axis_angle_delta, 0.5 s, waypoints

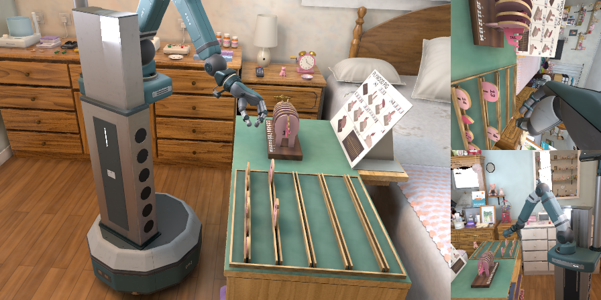R -23 -577 214, -60 -49 -63, 64 -76 -1, 9, tips 15 35 124, 21 59 125, 4 59 125. Base. Camera -971 -1088 706, 73 47 -49, 56 -83 3

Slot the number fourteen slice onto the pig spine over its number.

position: 0.0 0.0 0.0; rotation: 0.07 -0.85 0.52 0.1; gripper: 0.8; thumb: 0.0 0.0 0.0; index: 0.0 0.0 0.0; middle: 0.0 0.0 0.0
base: 8.1 -0.6 -8.5
